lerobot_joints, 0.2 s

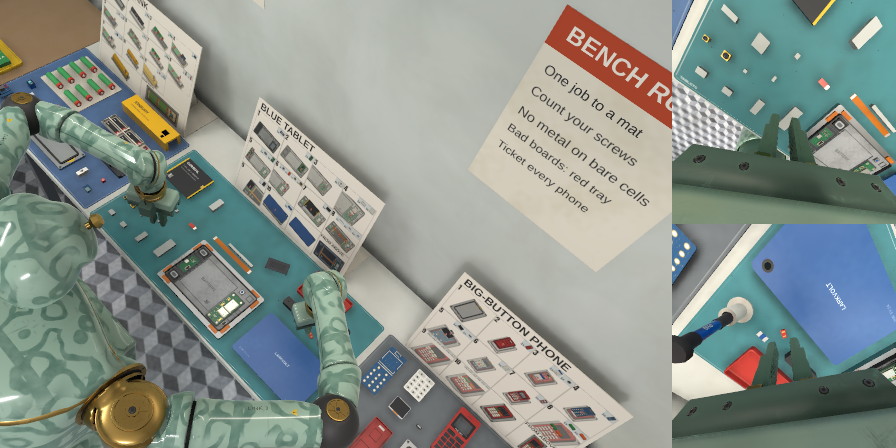R joints 93 49 -101 98 110 -90 15, 501 -265 58, 0 0 -100, -88 47 0, 18. L joints 85 49 -88 122 111 -105 -46, 409 192 89, 0 -1 -100, 48 -88 1, 15. Torso joints 295. Base. Camera 57 -499 1282, 48 27 -84, 68 -72 15
{"right_j1.pos": 92.9, "right_j2.pos": 49.2, "right_j3.pos": -100.8, "right_j4.pos": 98.2, "right_j5.pos": 110.1, "right_j6.pos": -89.8, "right_j7.pos": 14.7, "right_grip.pos": 16, "left_j1.pos": 84.7, "left_j2.pos": 49.2, "left_j3.pos": -87.9, "left_j4.pos": 121.7, "left_j5.pos": 110.6, "left_j6.pos": -105.5, "left_j7.pos": -45.6, "left_grip.pos": 14, "t1.pos": 294.7, "forward.pos": 0.0, "left.pos": 0.0, "turn_left.pos": 0.0}

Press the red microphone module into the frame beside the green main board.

{"right_j1.pos": 93.0, "right_j2.pos": 49.2, "right_j3.pos": -100.9, "right_j4.pos": 98.1, "right_j5.pos": 110.1, "right_j6.pos": -89.8, "right_j7.pos": 14.7, "right_grip.pos": 16, "left_j1.pos": 83.9, "left_j2.pos": 52.2, "left_j3.pos": -87.7, "left_j4.pos": 122.3, "left_j5.pos": 110.3, "left_j6.pos": -105.1, "left_j7.pos": -47.4, "left_grip.pos": 14, "t1.pos": 294.7, "forward.pos": 0.0, "left.pos": -0.1, "turn_left.pos": 0.0}
